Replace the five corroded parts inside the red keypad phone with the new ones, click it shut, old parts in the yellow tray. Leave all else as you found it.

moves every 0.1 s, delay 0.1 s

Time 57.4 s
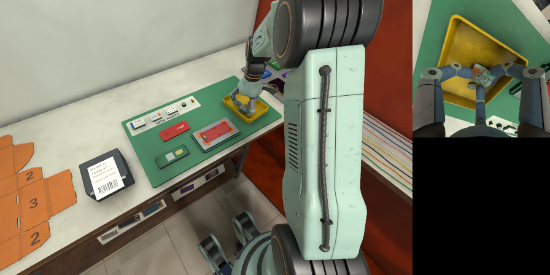C554 R541640389500600500421500439036t500475631i525511632m476512632e539530317

R500501499500499500500
hold
R499500500500500500500
hold
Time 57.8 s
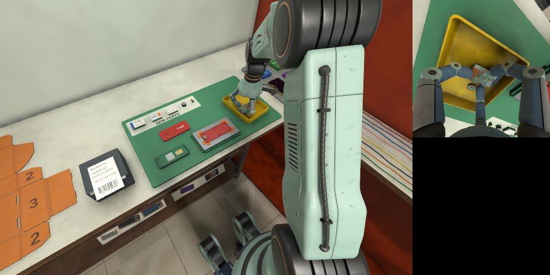C554 R541641389500600500421500438036t500475631i525511632m476512632e539530317

R500499500t500499500i495500498m504500498
Rt500497501i498502499m501502499
R500497500t500495502i501503500m499503500
R500494500i502503501m498503501
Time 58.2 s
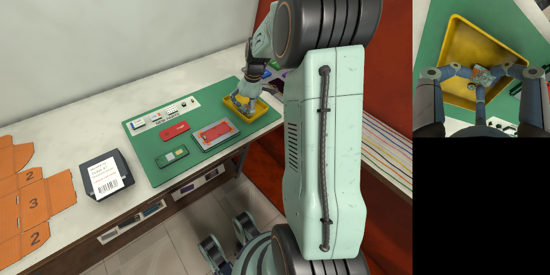C554 R540640389500600500421500438038t500474631i524512632m476513632e538530317

R500492500i502503501m498502501
R500491500i501501501
R500494500
R500497500
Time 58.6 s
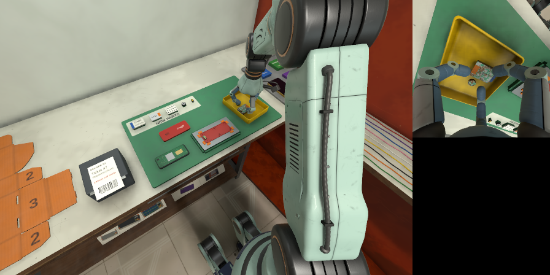C554 R540637389500600500421500438044t500470633i526515633m474515633e538529316

hold
hold
R500497500t500505500i496498500m503498500
R499494499t500513500i489494500m511494500
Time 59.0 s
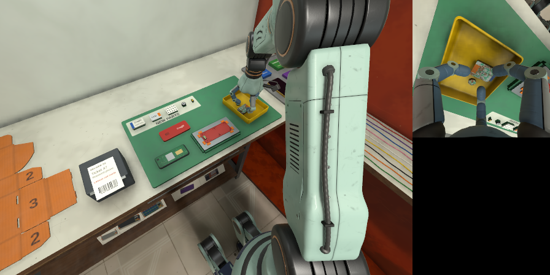C554 R540636389500600500421500438044t500470633i526515633m474515633e539528316

R496490496
R491488492500501500500t500501499i496498498m503498498
R482492484500502500500t500508494i486492490m513492490
R474496477t500501500i498498500m503498500
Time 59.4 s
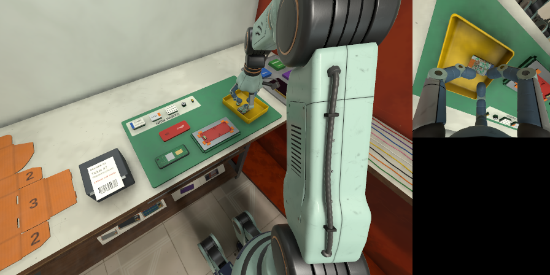C554 R537632387500600500421500439024t500480632i517510632m482510632e538526313

R470499473500502500500i499499502
R468500470t500498502i501500503m499501503
R466500469500502500500t500510494i487493490m513493491
R466500469499502500500t500501501i501501501m499501501
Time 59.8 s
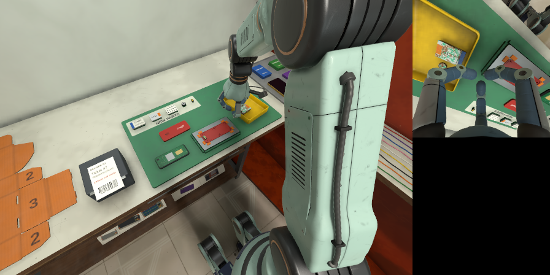C554 R524632374500600501419500441015t500483632i513507632m487507631e533521304

R466500468499502500500t500499502
R467500469500502501500
R468500471500502501500
R469500473
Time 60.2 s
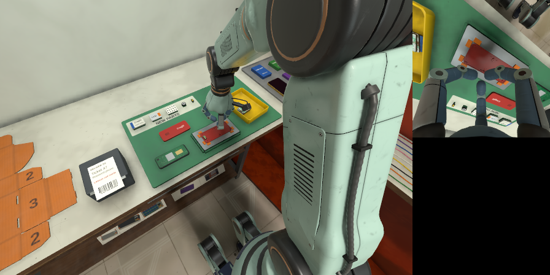C554 R509632360500600501417500444015t500484632i513508632m486508632e530516295

R473501477499502500500
R480503481
R488504488500501501500
R494505495500501501500
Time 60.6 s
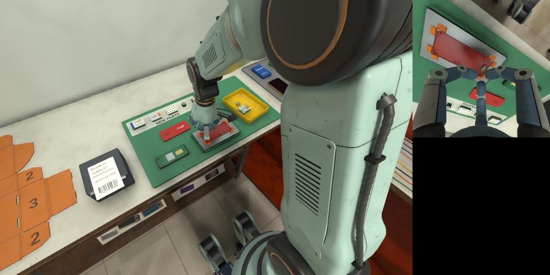C554 R499632351500600500416500446017t500484632i514508633m486508633e528515291

R497504498
hold
hold
hold
hold
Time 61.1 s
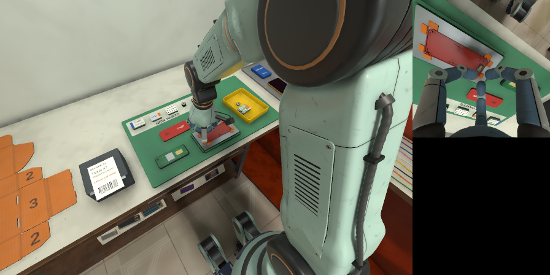C554 R498634350500600500415500447017t500484632i514508633m486508633e527515291

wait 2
R501505500
R501510500
R500513500
R500513500
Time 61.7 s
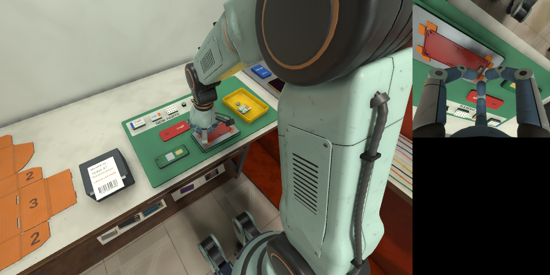C554 R498636350500600500415500447017t500484632i514508633m486508633e527515292

R500510500
R500506500
hold
hold
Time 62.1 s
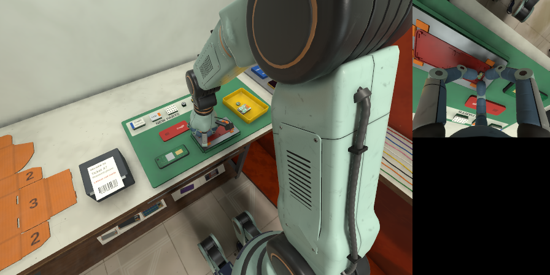C554 R498640350500600500415500447017t500484632i514508632m486508632e525517294

Rt500505500i496498500m504498500
hold
R500501500t500505500i496498500m504498500
Rt500500499i499499500m501499500
Rt500502499i497498498m503498498
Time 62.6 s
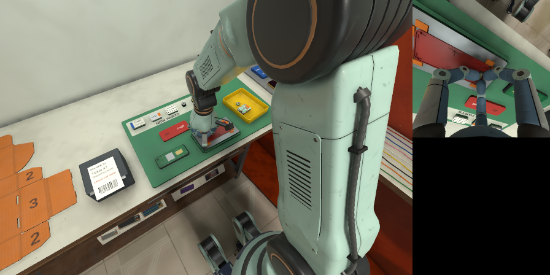C554 R498640350500600500415500447009t500488633i511507632m489507632e525517294

Rt500503498i496497497m504497497
hold
R500498500
R500495500
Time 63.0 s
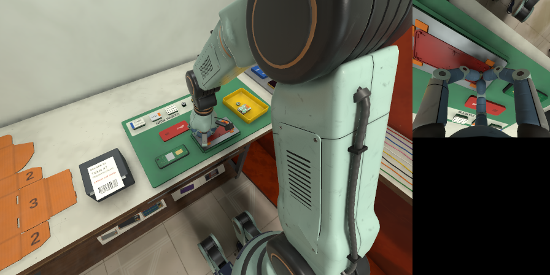C554 R498640350500600500415500447009t500488632i511506632m489506632e525517294

R500489500i496498498m504498498
R502484502500499500500t500502498i497498498m503498498
R511482510
R521485519500498500500
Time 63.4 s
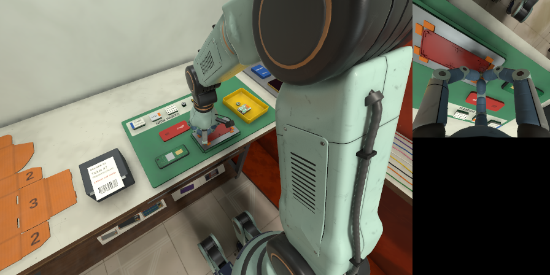C554 R498636350500600500416500446009t500488632i511506632m489506632e527515292

R529492527t500502499
R534497532500498499500
R536500533500497499500
R536500532500497500500
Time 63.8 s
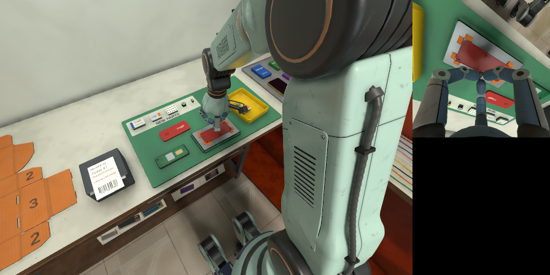C554 R510631361500600500417500444009t500488632i511506632m489506632e530516295

R535501531500498500500t500503498i496498497
R535501532500498499500m504498497
R536500533501498499500i496498498m503498498
R534501531501498500500m504498498
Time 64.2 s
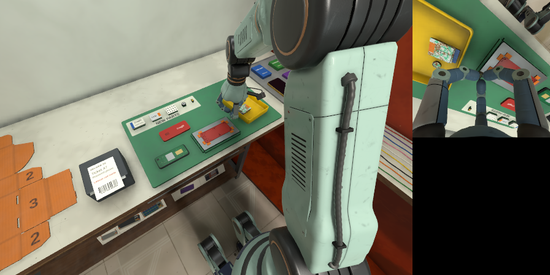C554 R526632376500600499420499441009t500488632i511506632m489506632e533521304

R531507527500498500500
R525513523500498499500i496498497m504498497
R515516514501498499500
R506515506
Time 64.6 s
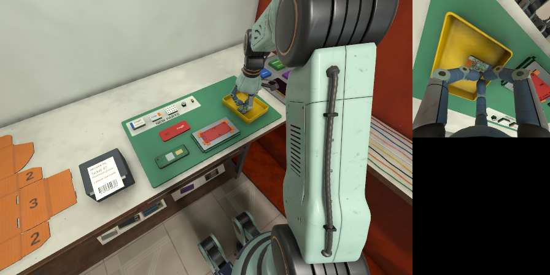C554 R539635388500600499422499438009t500488632i511506633m489506633e538527314

R501511501501499500500
R500507500m503498498
hold
hold
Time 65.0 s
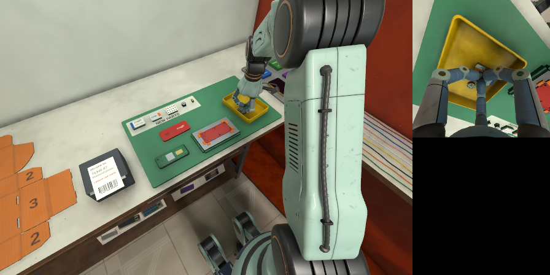C554 R541640389500600500423500437009t500488632i511506632m489506632e539530317

hold
Rt500501499i498499499m502499499
R500499500t500499500i499500500m501500500
R500496500t500498500i502501500m498501500
R500493500t500496500i503502500m497502500
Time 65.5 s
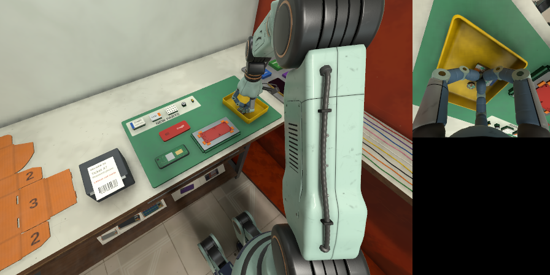C554 R541640389500600500423500437009t500488632i511506633m489506633e538529317

R498487500500501500500
R494483501
R481485505500502500500
R467490508500503500500i501500500
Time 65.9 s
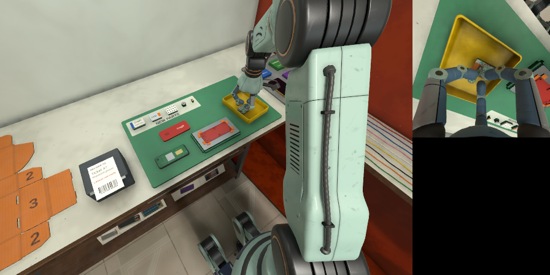C554 R539634389500600500422500437016t500484632i513508633m486508633e538528315

R458495510500503500500
R454499511500503500500
R452500511
R453501511500502500500
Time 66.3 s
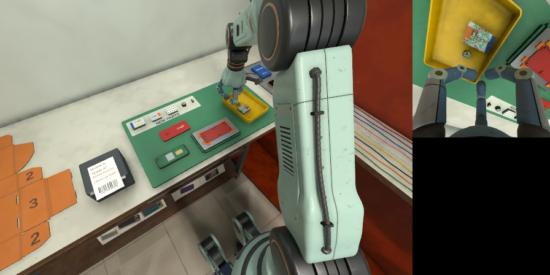C554 R522631393500600500419500441017t500484632i514508633m486508633e532530316

R452500511500503500500
R452500511500503501500
R455501511500503501500
R458501510
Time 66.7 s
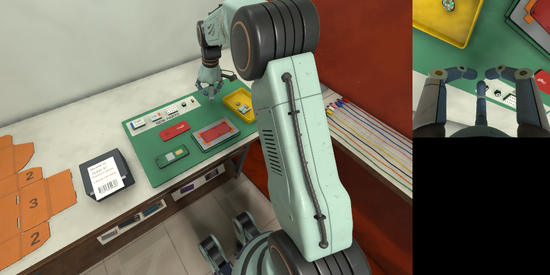C554 R501631398500600500417500444017t500484632i514508633m486508633e524537321

R464504508501502501500
R474508506501502501500
R485510503
R494509502500500500500
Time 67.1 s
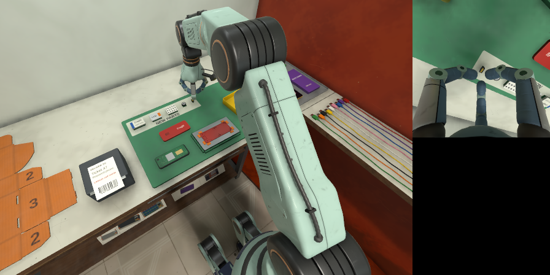C554 R486633402500600500415500447017t500484632i514508633m486508633e517545325

R499506501
hold
hold
hold
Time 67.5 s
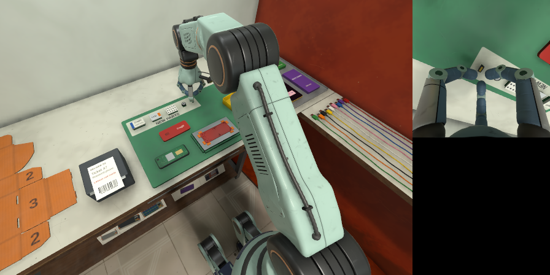C554 R484636402500600500415500447017t500484632i514508633m486508633e516547326

hold
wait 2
R499505499
R499509499
R499512499
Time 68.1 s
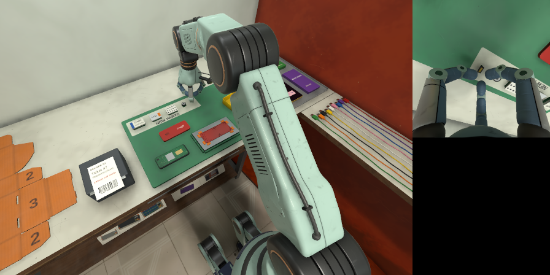C554 R484637402500600500415500447017t500484632i514508633m486508633e516547326

R499512499
R499509500
R500505500
R500503500
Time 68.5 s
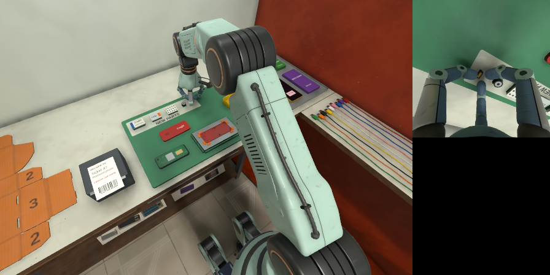C554 R484642402500600500415500447017t500484632i514508633m486508633e515549327

hold
R500500500
hold
Rt500505500i496498500m504497500
hold
Ri495498500m504497500
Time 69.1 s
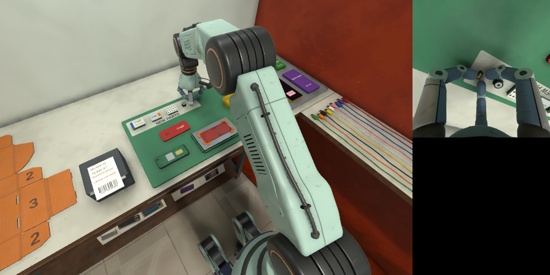C554 R484642402500600500415500447015t500485632i514508633m487508633e515549327

Rt500500499i498499499m502499499
Rt500502499i496498497m504498497
Rt500503498i495497496m505498496
Ri496497497
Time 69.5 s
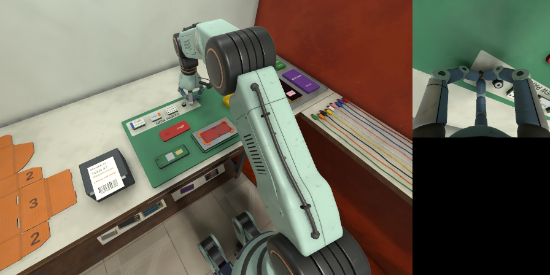C554 R484642402500600500415500447009t500487632i511506633m489506633e515549327

R500497500
R500494500
R500488500
R500483498
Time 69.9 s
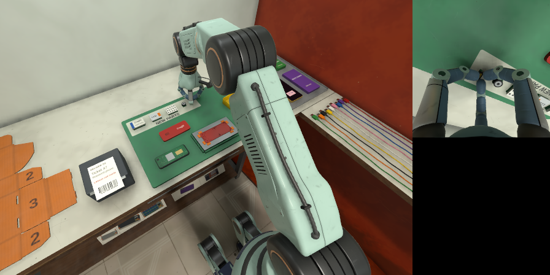C554 R484641402500600500415500447009t500488632i511506633m489506633e515549327

R503479488
R507480476
R510487463
R511495455
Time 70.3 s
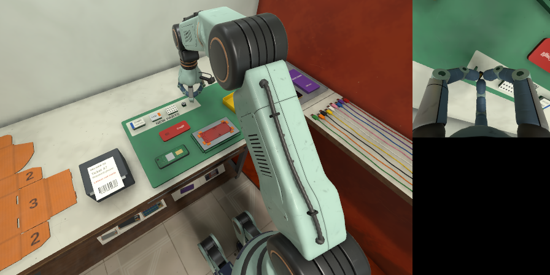C554 R485633396500600500415500447009t500488632i511506633m489506633e517541321

R512499453
R513500453
R513500452
R513500453
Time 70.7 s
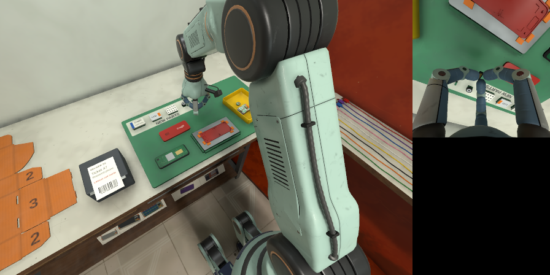C554 R491632376500600501415500447009t500488632i511506633m489506633e521526307

R513500453
R512501457
R509507467
R506513478
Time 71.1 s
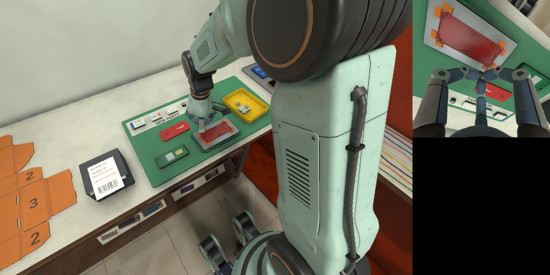C554 R496632356500600501415500447009t500488632i511506633m489506633e526516294

R503514489
R501511496m504497497
R500506500
hold
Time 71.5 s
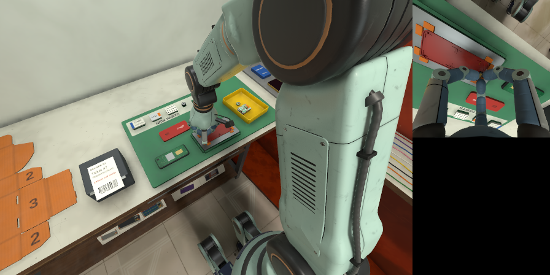C554 R498637350500600500415500447009t500488632i511506633m489506633e526516293

R500500500
hold
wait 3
R499503500
R499505500
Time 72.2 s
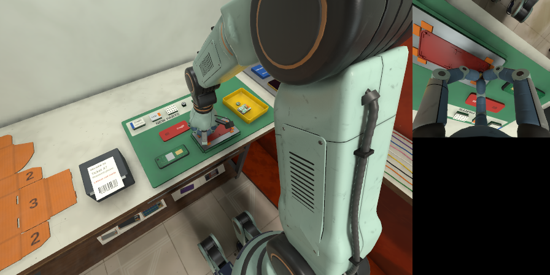C554 R498638350500600500415500447009t500487632i511506633m489506633e526516293

R500506501
R500505501
R500503500
hold
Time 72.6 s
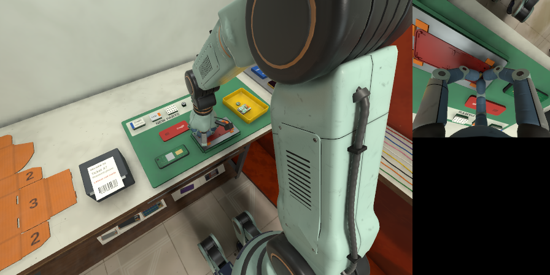C554 R498640350500600500415500447009t500487632i511506633m489506632e525517294

hold
Rt500503498i497498497m503498498
Rt500501499i499499499m501499499
Rt500499500i501501500m499501500
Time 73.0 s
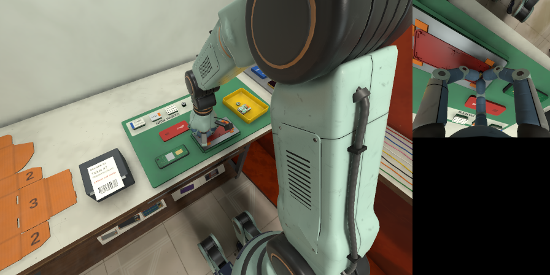C554 R498640350500600500415500447009t500487632i511506632m489505632e525517294

Rt500496500i503502500m497502500
Rt500494500i505503500m495503500
R500500500t500484500i515509500m484510500
Rt500486501m483511500
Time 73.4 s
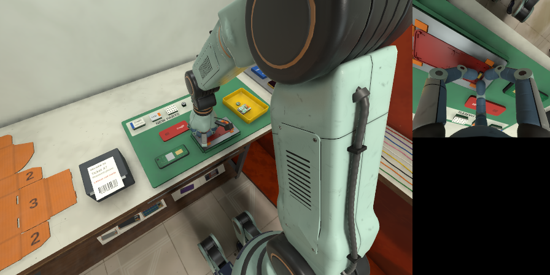C554 R498640350500600500415500447017t500483632i514508632m486507632e525517294

Rm488508500
Rt500496500m495503501
Ri501501500m500500501
hold
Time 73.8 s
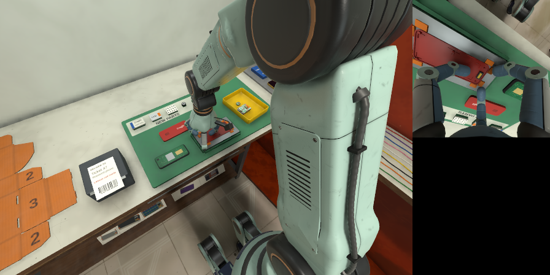C554 R498640350500600500415500447046t500470633i526515632m473516632e525517294

Rm502499501
R500500500
R500498500m501499500
R500494500
R499487501
R496482503
